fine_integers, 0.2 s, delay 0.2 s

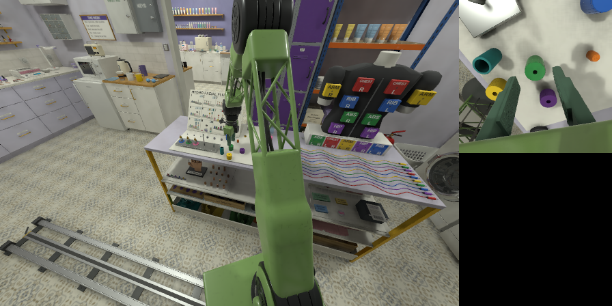R 786 -53 914, 0 0 -100, 75 -66 0, 48. Base. Head -16 40. Camera 22 172 1495, 74 -21 -64, -27 -96 0
78590,-5296,91358,-28623,-12916,-21,4811,0,0,0,-2729,6967

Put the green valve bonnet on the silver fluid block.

78622,-5171,88698,-28625,-12911,-23,4811,3,11,2,-2740,6968
